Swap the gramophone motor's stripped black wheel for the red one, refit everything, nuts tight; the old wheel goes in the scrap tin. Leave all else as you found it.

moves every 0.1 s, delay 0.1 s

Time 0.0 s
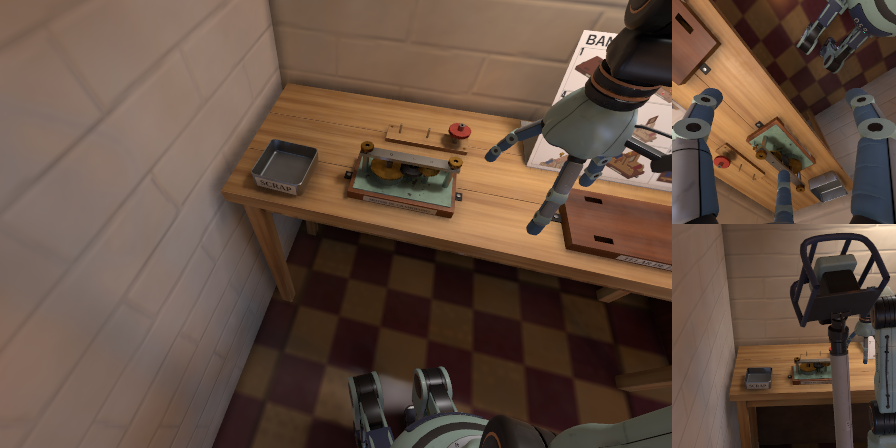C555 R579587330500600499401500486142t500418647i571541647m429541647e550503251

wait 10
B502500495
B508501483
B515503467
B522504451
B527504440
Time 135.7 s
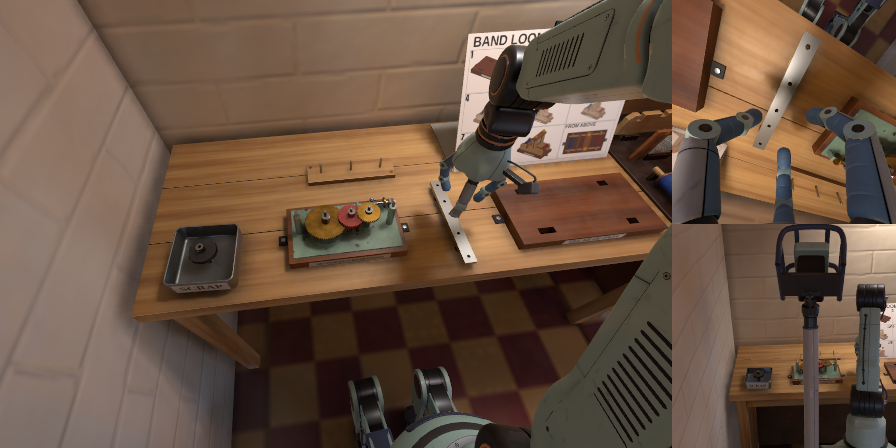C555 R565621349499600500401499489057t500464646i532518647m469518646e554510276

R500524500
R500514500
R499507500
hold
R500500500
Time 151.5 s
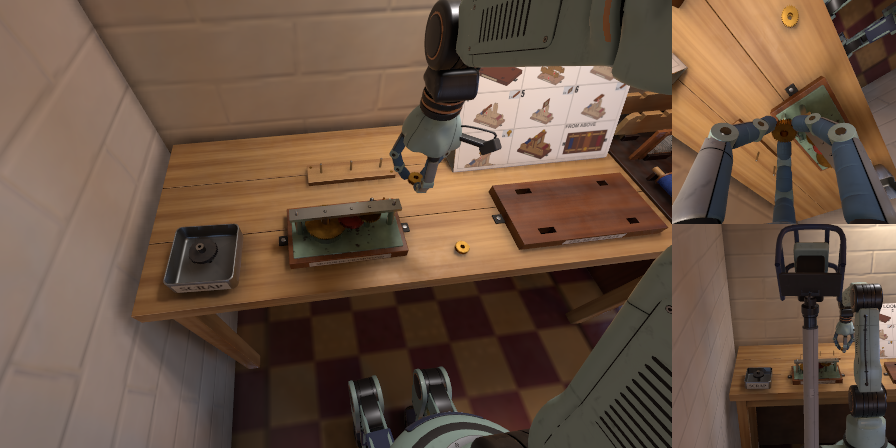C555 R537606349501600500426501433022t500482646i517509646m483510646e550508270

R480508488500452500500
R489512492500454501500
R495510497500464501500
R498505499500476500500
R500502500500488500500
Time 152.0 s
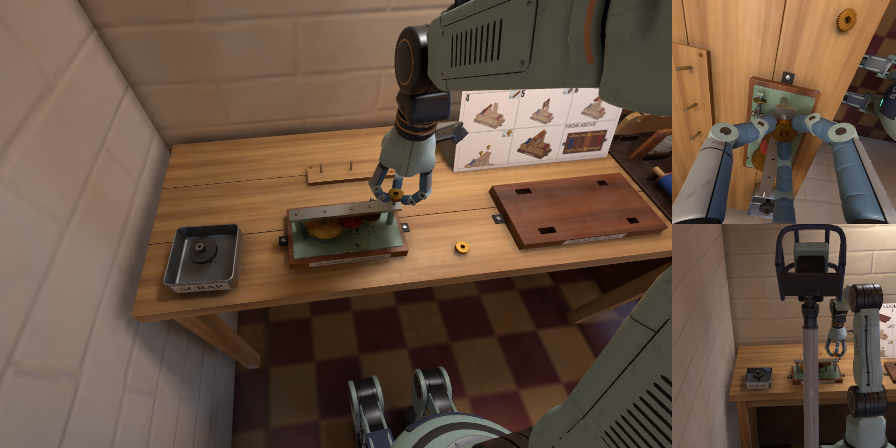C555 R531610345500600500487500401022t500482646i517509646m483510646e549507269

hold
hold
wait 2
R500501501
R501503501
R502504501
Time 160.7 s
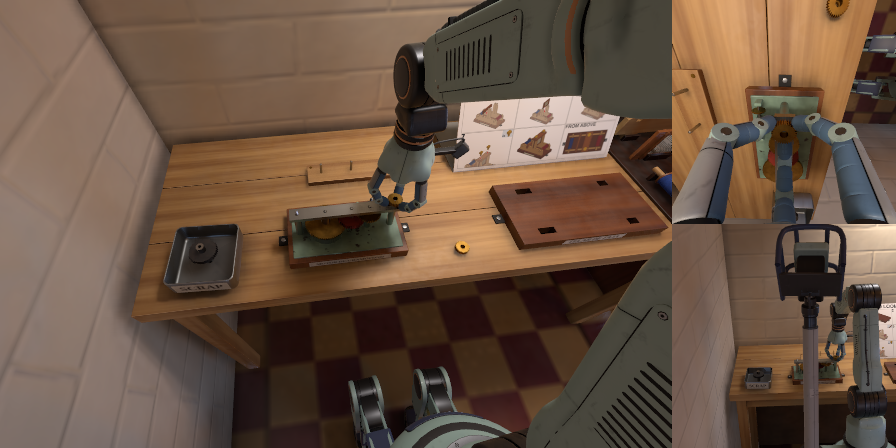C555 R531615345500600500445500416023t500481647i517509646m483511646e548508272

R500500500499554501500t500513494i486492493m513490492
R500500500500553501500t500514494i485491492m515489492
R500500500500554500500
R500500500499554500500
R500500500499554500500m514488492
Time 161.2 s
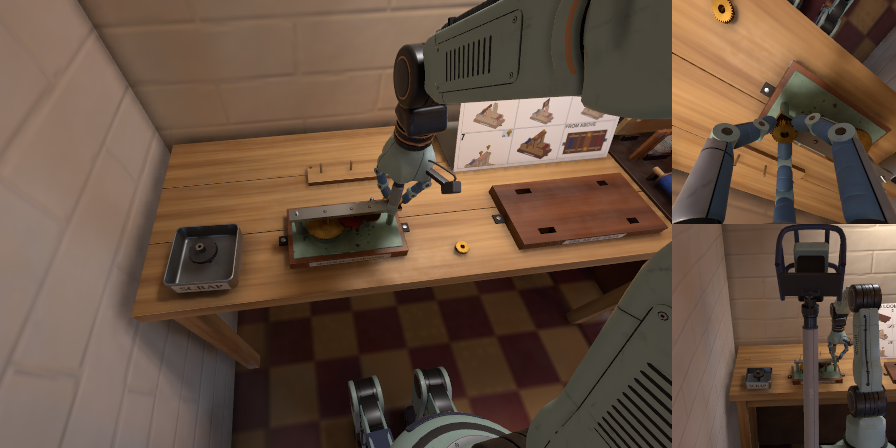C555 R531615345500600500400500504022t500482647i517509646m483511646e548508272

R500500500500554500500
R500500501500555501500
R500500501500554501500
R500500501500554500500
R500500501500555500500
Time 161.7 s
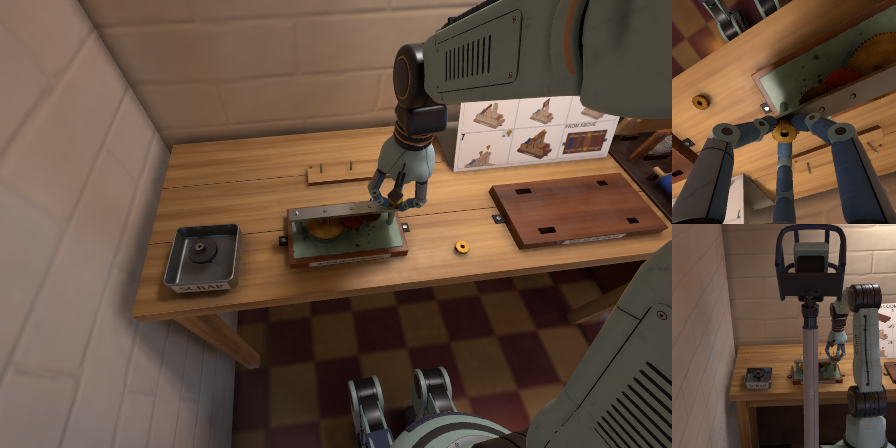C555 R531615345500600500443500582022t500482647i517509646m484511646e548508272

R501500501500554501500
R501500501500554501500t500514493i484493492m513488492
R501500500500555500500
R501500500500554500500
R501500500500554500500
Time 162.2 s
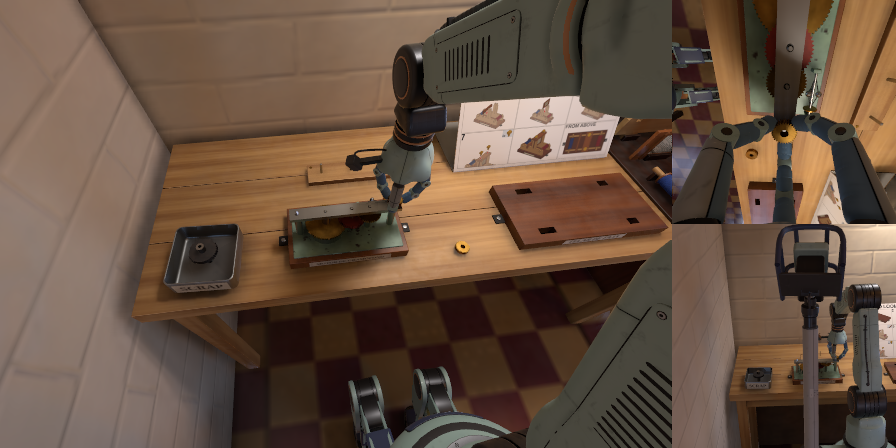C555 R531615345500600500541500591022t500482647i517509646m484510646e548508272

R501500500500554501500
R501500500500553501500
R501500500499555500500
R501500500499555500500
R501500500500555500500
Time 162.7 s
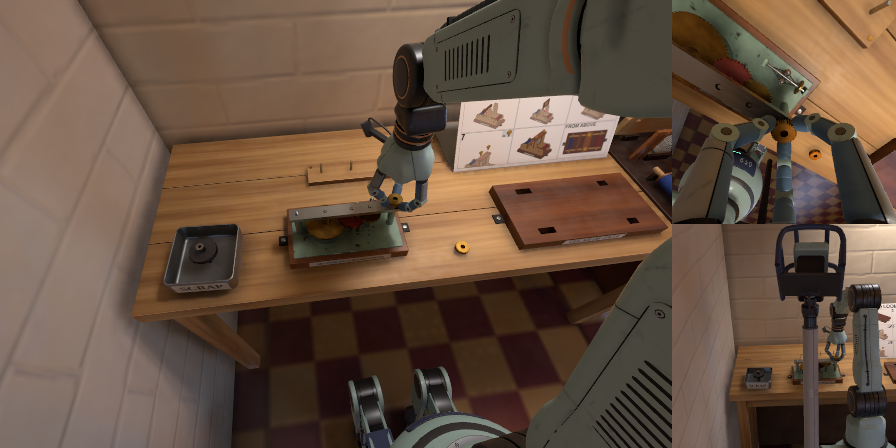C555 R531615345500600500600500502022t500481647i516509646m483510646e548508272

R501500499500554500500
R501500499500554500500t500511495i489494494m510491494
R501500500500554500500t500504498i496498498m504497498
R500500500500550500500t500499500i501501500m499501500
R500500500500531500500t500497500i503502500m498502500
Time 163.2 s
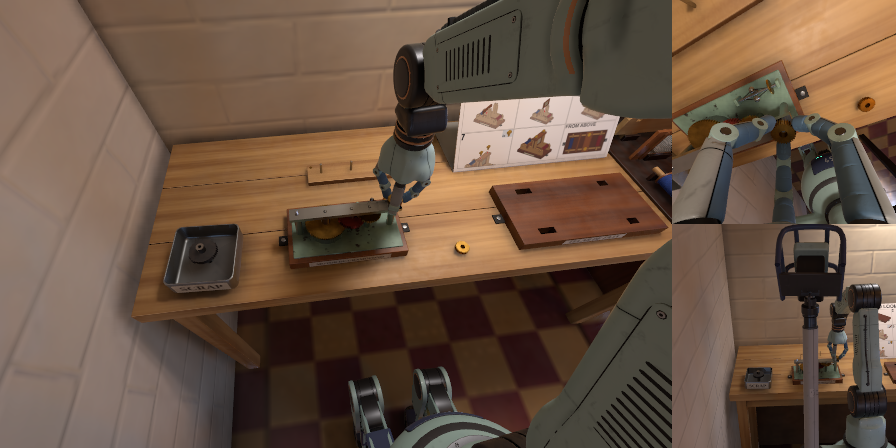C555 R531615345500600500555500417024t500480647i517509646m482510646e548508272

Rt500496500i504503500m496502500
Ri503502500
R500500500500500500500t500497500m498501500
R500500500500496500500
R500500500500477500500
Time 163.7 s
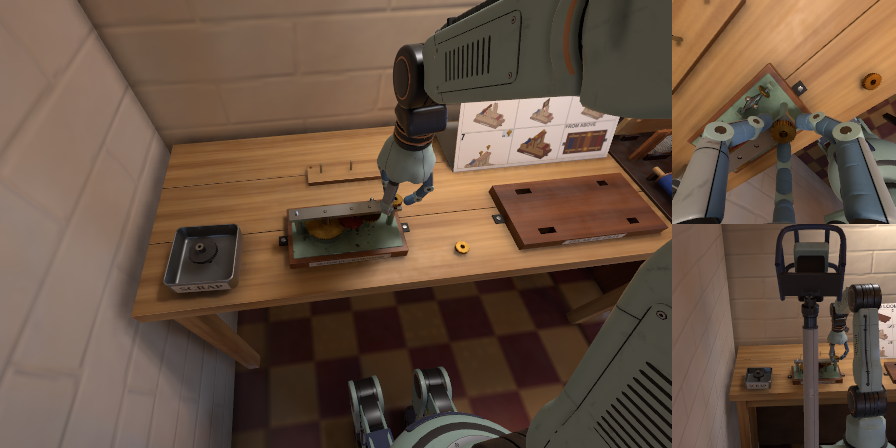C555 R531615345500600500549500413033t500475647i521512646m479512646e548508272

R500500500500457500500
R500500500500448500500i501501500
R500500500500447500500
R500500500500446500500
R500500500500445499500
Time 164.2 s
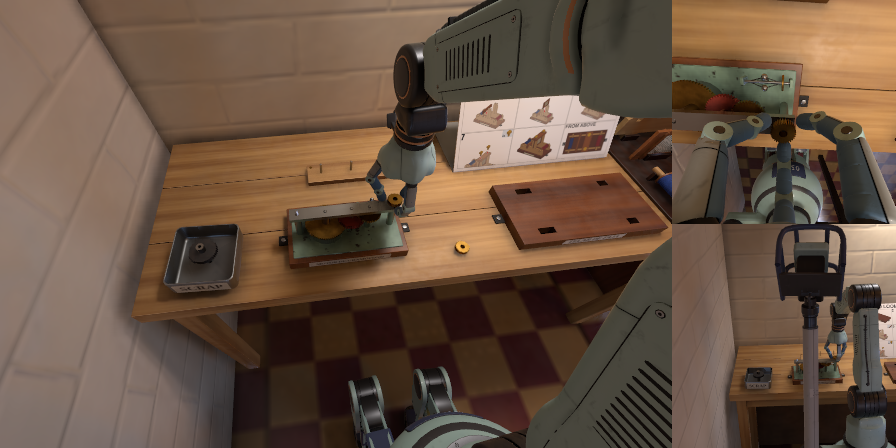C555 R531615345500600500597500477034t500475647i521512646m479512646e548508272

R500500500501446499500
R500500500501446500500
R500500499500446500500
R500500500500445500500
R500500500500445500500
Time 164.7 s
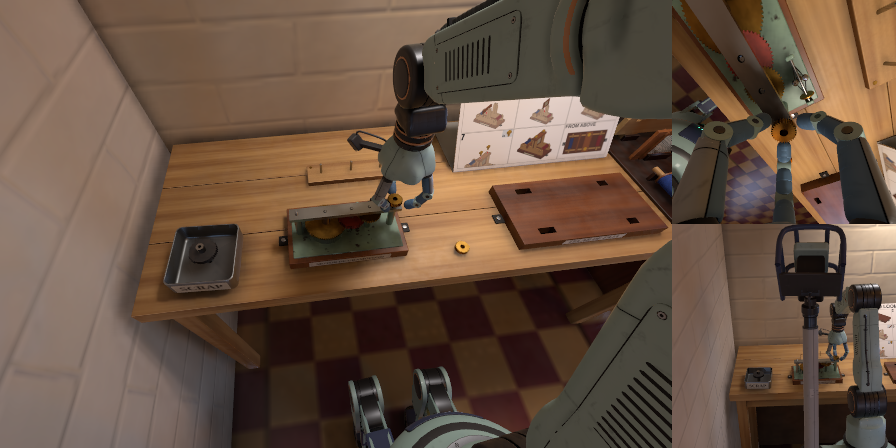C555 R531615345500600500562500579034t500475647i522513646m479512646e548508272

R500500500500446500500
R500500500500446499500
R500500500500446499500
R500500500500446500500
R500500500500445500500
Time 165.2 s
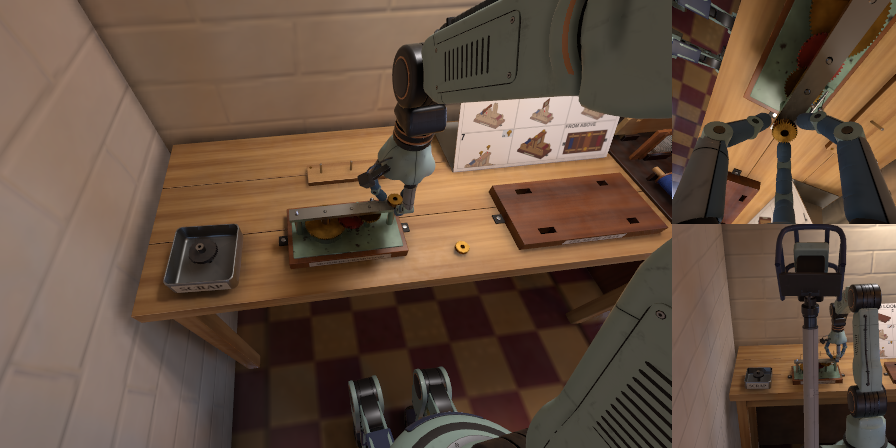C555 R531615345500600500475500597034t500475647i522513646m479512646e548508272

R500500500501446500500
R500500500501445500500
R500500500500445499500
R500500500500446499500
R500500500500445500500
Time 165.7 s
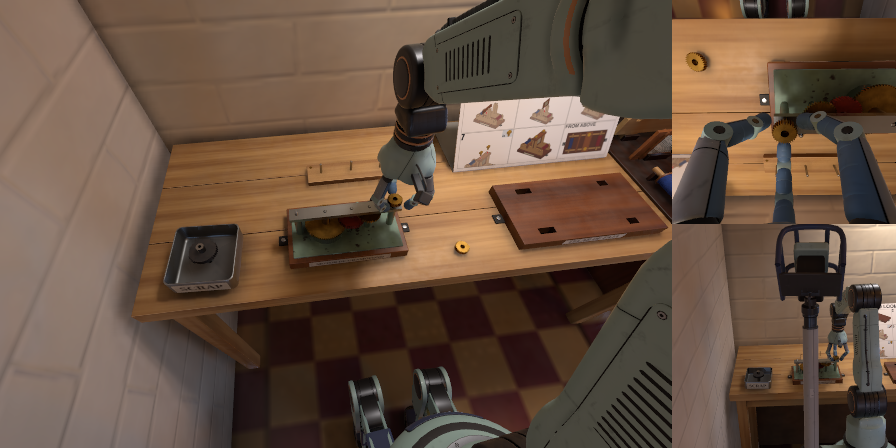C555 R531615345500600500402500518034t500475647i522513646m479512646e548508272

R500500500500446500500
R500500500501446500500
R500500500501445500500
R500500500500446499500
R500500500500447499500t500506499i497498500m504498500
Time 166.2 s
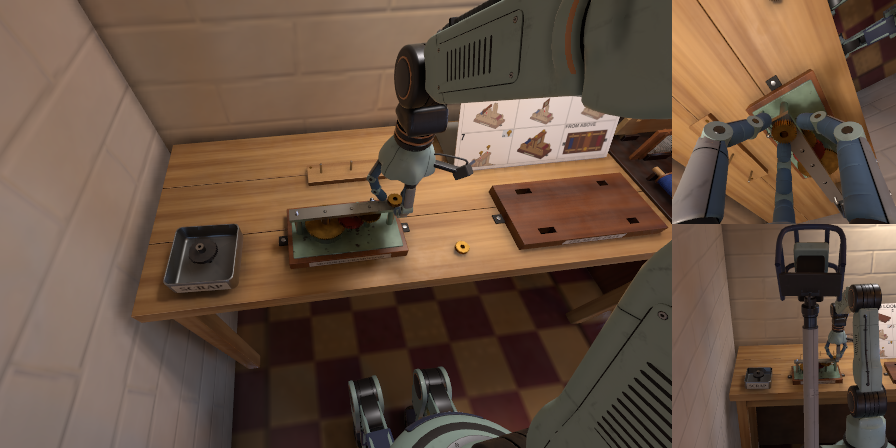C555 R531615345500600500427500432034t500475647i522513646m479512646e548508272

R500500500500446500500
R500500500501449500500t500506499m504498500
R500500500501469500500t500502500i497498500m504497500
Rt500499500i497498500m500500499
Ri497498501
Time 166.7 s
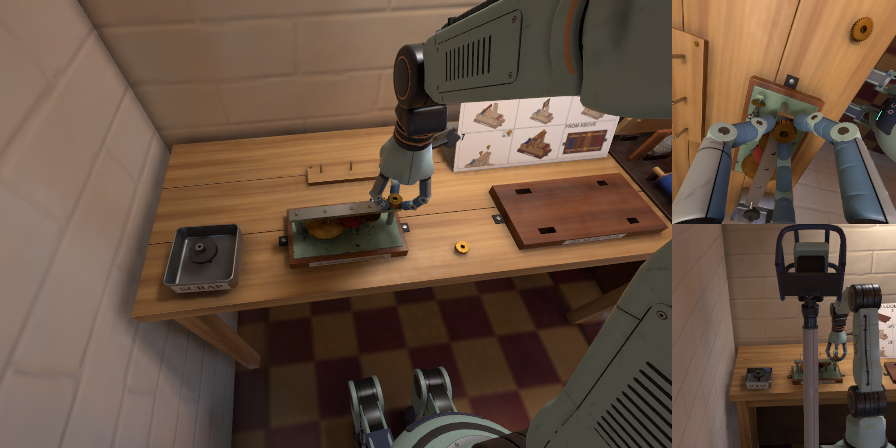C555 R531615345500600500497500400026t500479647i518510646m481510647e548508272

Rt500502499i499500500m503499499
R500500500500504500500t500507497i495497497m509495497
R500500500500523500500t500509497i492495495m511494496
R500500500499543500500t500509497i490494495m512493495
R500500500499552500500t500509497i489495495
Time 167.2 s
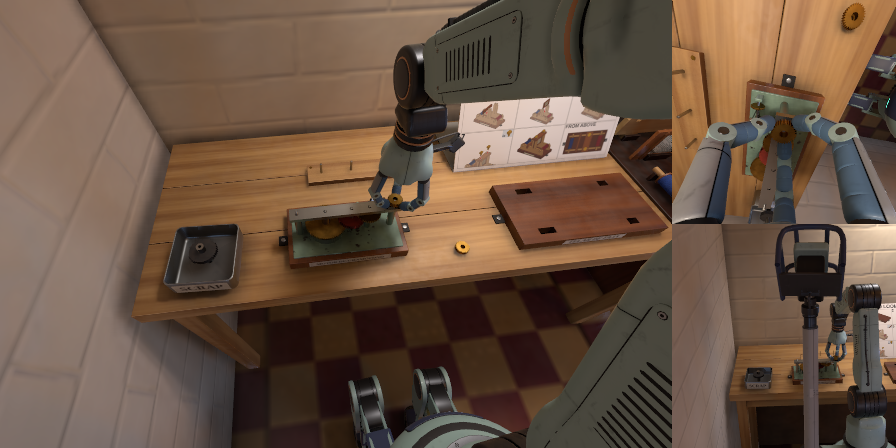C555 R531615345500600500464500407023t500480646i517509646m483510646e548508272

R501500500500554500500t500511496i487494494m513491494
R501500500500555500500t500511495i486493493m515490492
R500500500500555501500t500512495i485492492m516489491
R500500500500555501500
R500500500499555500500
